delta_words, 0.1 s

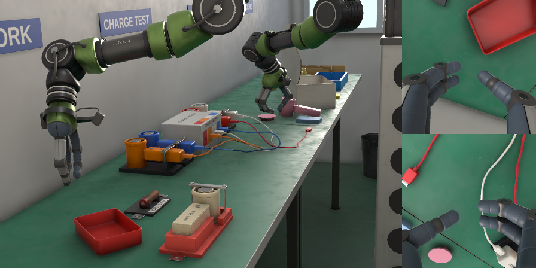R 230 390 1805, 0 100 0, -87 0 -50, 24, tips 0 -21 129, 12 20 131, -12 20 131. L -290 346 1087, 1 100 0, -1 0 -100, 24, tips 0 21 146, 12 -20 146, -12 -21 147. Base. Camera 1263, -1 24 97, 100 5 0

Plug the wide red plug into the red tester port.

R right 33 away 3 cw 13 open 1t500500500i500500500m500500500 L right 0 open 1t500499500i500500501m500500500 B500500500
